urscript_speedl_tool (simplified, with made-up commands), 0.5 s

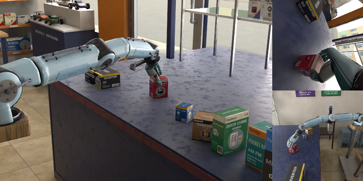R 106 568 1885, 45 88 15, -31 0 95, 55, tips 15 11 124, 21 81 125, 4 82 126, -13 82 122, -27 78 109. Camera 651, 0 31 95, 100 0 0

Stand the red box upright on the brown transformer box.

speedl(in_tool([-0.057, -0.161, -0.100, 0.10, 0.00, 0.19]), a=5)
rq_move(148)
set_thumb([0.000, 0.000, 0.000])
set_index([0.000, 0.000, 0.000])
set_middle([0.000, 0.000, 0.000])
set_ring([0.000, 0.000, 0.000])
set_little([0.000, 0.000, 0.000])
